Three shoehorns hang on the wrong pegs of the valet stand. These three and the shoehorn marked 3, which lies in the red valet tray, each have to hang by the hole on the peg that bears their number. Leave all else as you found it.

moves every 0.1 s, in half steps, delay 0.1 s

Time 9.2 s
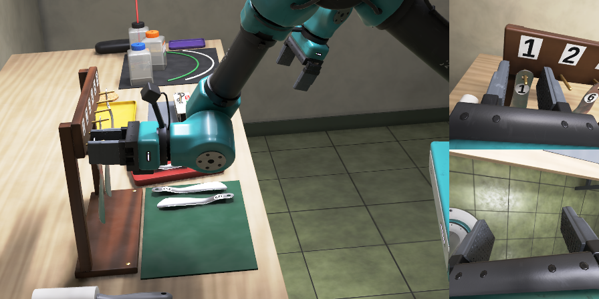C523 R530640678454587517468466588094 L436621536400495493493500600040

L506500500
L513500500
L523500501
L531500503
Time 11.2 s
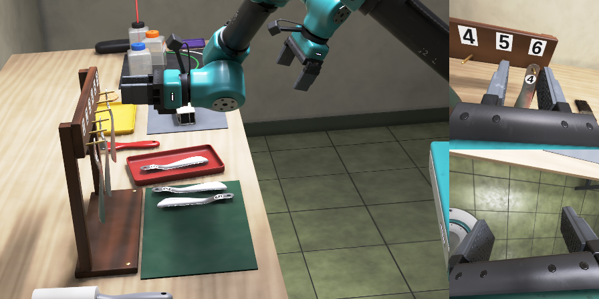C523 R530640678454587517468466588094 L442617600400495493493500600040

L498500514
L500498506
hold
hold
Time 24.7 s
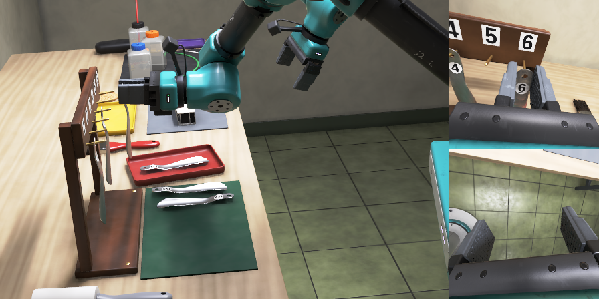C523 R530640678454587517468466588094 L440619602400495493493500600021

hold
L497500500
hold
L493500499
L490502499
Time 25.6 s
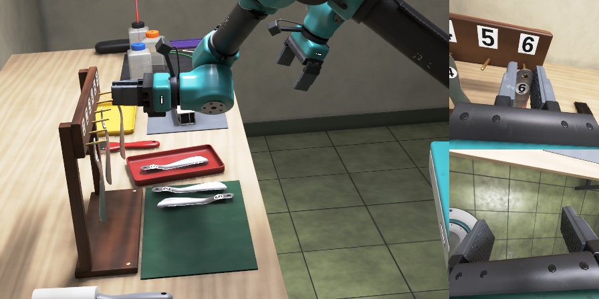C523 R530640678454587517468466588094 L435620601400495493493500600021

L481502497
L483504499
L489504501
L494504500
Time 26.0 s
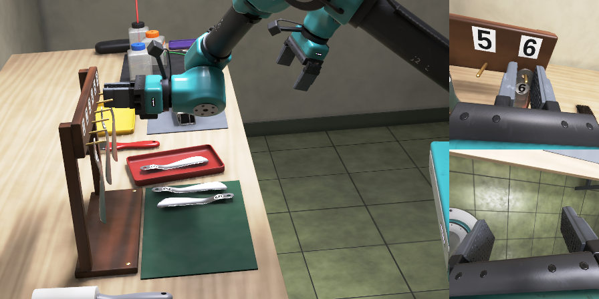C523 R530640678454587517468466588094 L432621601400495493493500600021

hold
hold
hold
L500500500500500500519
hold
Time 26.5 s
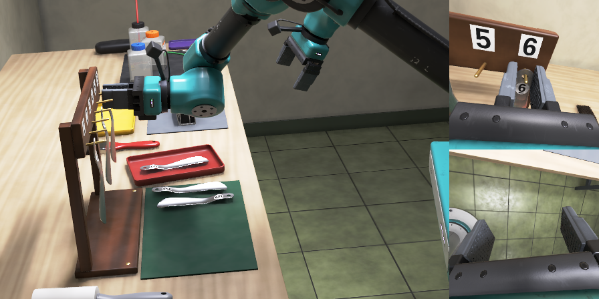C523 R530640678454587517468466588094 L431621601400495493493500600022

hold
hold
hold
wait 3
L504500501
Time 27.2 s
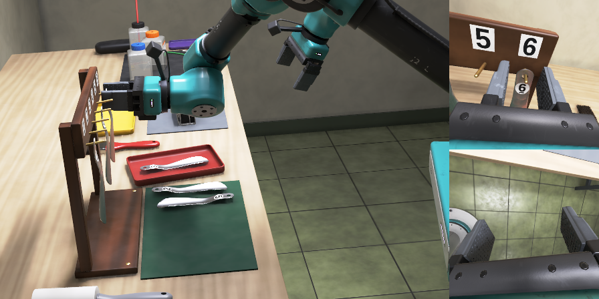C523 R530640678454587517468466588094 L431621601400495493493500600040

L512500502
L523500501
L533500502
L540500505
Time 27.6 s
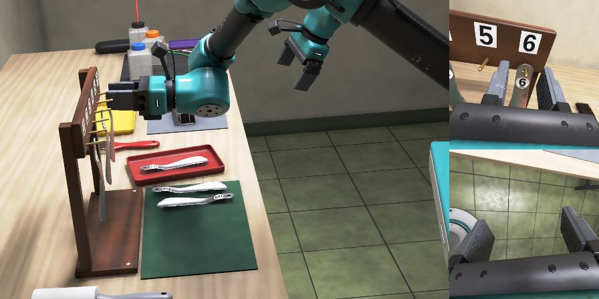C523 R530640678454587517468466588094 L436621601400495493493500600040

L545502506501500498514
L539506510504498493500
L530512517503496487500
L521522528504496477500
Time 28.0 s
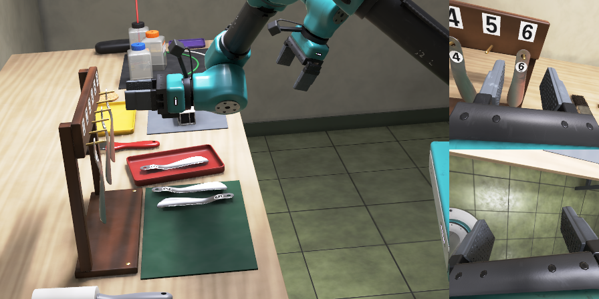C523 R530640678454587517468466588094 L444623604400500492492499600054

L511530533505494470500
L506532539506494465500
L506534542507494464500
L506534542508494462500
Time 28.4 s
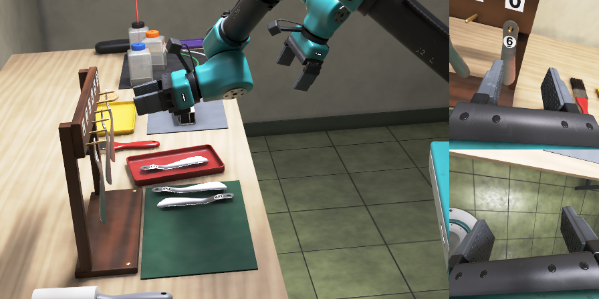C523 R530640678454587517468466588094 L447630612404525488487498599054

L506532539507496464500
L508532541507496464500
L508534541505494463500
L508534541505494463500
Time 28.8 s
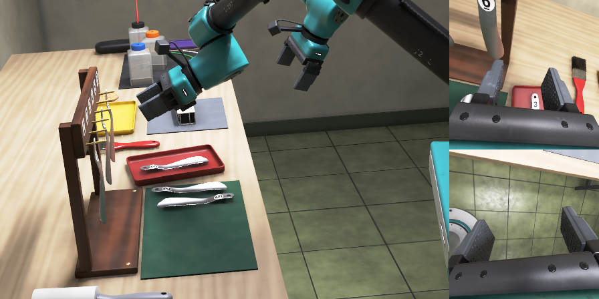C523 R530640678454587517468466588094 L448637621414550485482497598054

L508532541508494462500
L509532539507494464500
L508532541507494464500
L509532539507496464500
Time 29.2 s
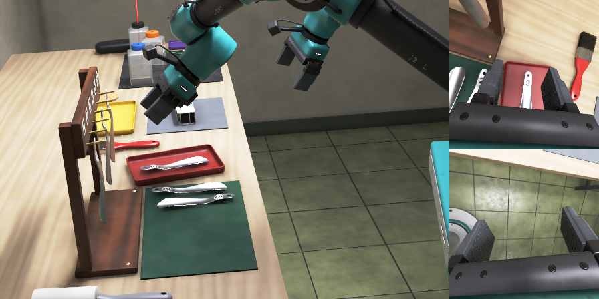C523 R530640678454587517468466588094 L451644630432572485476498597054

L509530536507496467500
L507526532506496471500
L506520526504496477500
L506514515503498484500
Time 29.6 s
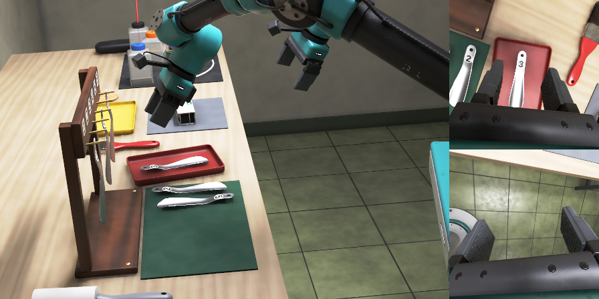C523 R530640678454587517468466588094 L452649637450585486473500596054

L504510508502498491500
L500504503501498496500
hold
hold
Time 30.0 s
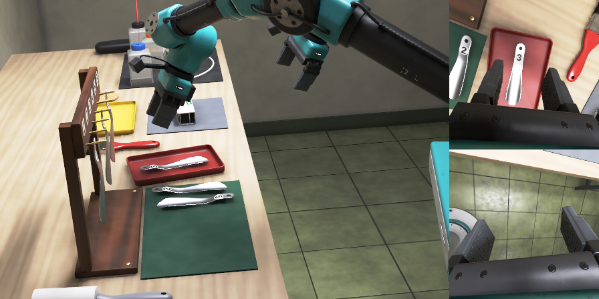C523 R530640678454587517468466588094 L453650639454588486472500596054

hold
L497506497500500500481
L494514498
L488530495
L482542493
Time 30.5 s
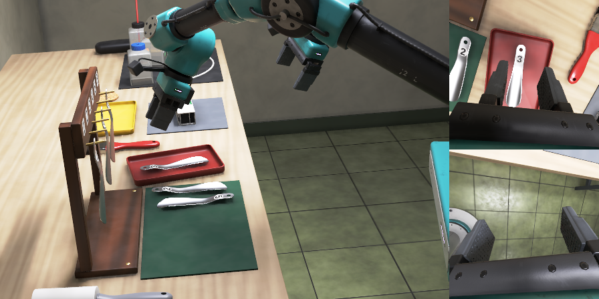C523 R530640678454587517468466588094 L451653638454588486472500596035

L477554491
L475558489
L477558491
L480546493
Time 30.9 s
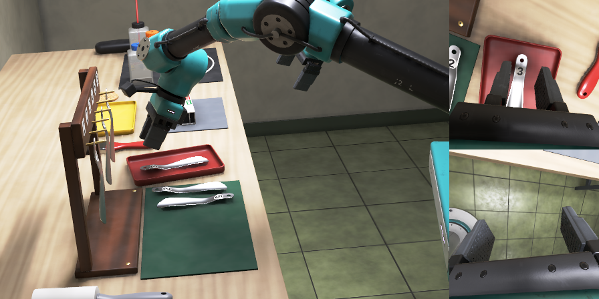C523 R530640678454587517468466588094 L446665636454588486472500596035

L487534494
L491520495
L496508499
hold
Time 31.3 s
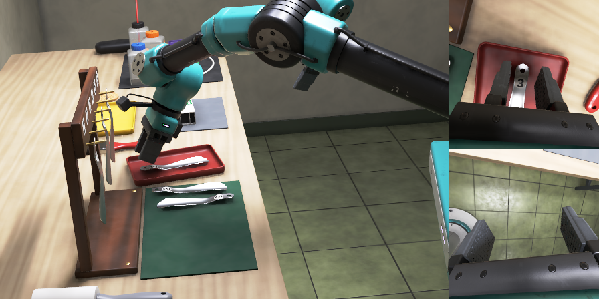C523 R530640678454587517468466588094 L444670635454588486472500596035

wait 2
L500502500
L500506500
L500512500
L502516501500502500500
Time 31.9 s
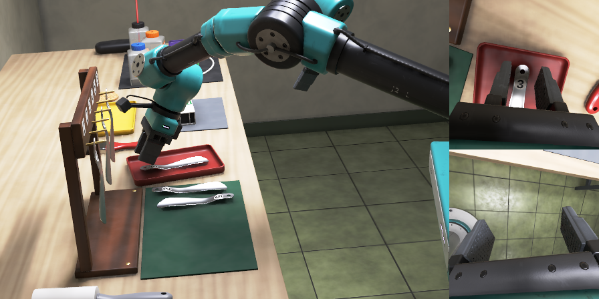C523 R530640678454587517468466588094 L444671635454588486472500596035

L503520500
L501522498
L500518500
L500510500
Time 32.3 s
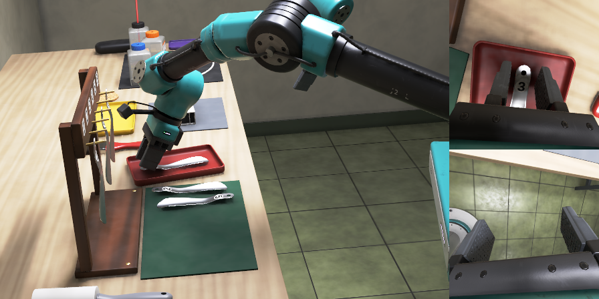C523 R530640678454587517468466588094 L444675635453588487473500596035

L500504500
hold
L500500500500500500464
hold
